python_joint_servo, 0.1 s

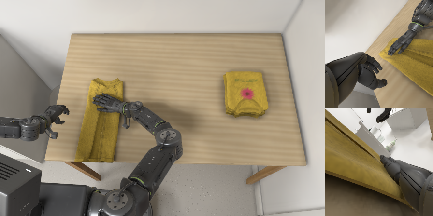R joints 60 30 -98 68 -8 23 68, 552 -15 770, 17 46 -87, 29 82 49, 25, tips 46 87 63, 23 120 81, 4 129 86, -15 122 82, -34 103 72. L joints 98 52 -123 135 24 -61 93, 447 131 912, 14 -4 -99, -96 25 -14, 26, tips 13 -20 105, 18 -59 106, 3 -58 106, -11 -59 102, -23 -61 91. Torso joints 718. Base. Camera 51 -361 1952, 40 6 -91, 6 -100 -4
right.servo_j([1.041, 0.515, -1.707, 1.188, -0.148, 0.398, 1.195])
right.gripper.move(0.025)
right.move_thumb(0.046, 0.087, 0.063)
right.move_index(0.023, 0.120, 0.081)
right.move_middle(0.004, 0.129, 0.086)
right.move_ring(-0.015, 0.122, 0.082)
right.move_little(-0.034, 0.103, 0.072)
left.servo_j([1.708, 0.909, -2.146, 2.358, 0.414, -1.059, 1.621])
left.gripper.move(0.026)
left.move_thumb(0.013, -0.020, 0.105)
left.move_index(0.018, -0.059, 0.106)
left.move_middle(0.003, -0.058, 0.106)
left.move_ring(-0.011, -0.059, 0.102)
left.move_little(-0.023, -0.061, 0.091)
torso.move(0.718)
base.move(0.000, 0.000, 0.000)

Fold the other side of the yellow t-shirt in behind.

right.servo_j([1.031, 0.504, -1.701, 1.166, -0.148, 0.408, 1.187])
right.move_thumb(0.046, 0.087, 0.062)
left.move_thumb(0.012, -0.020, 0.105)
base.move(0.000, 0.000, -0.001)
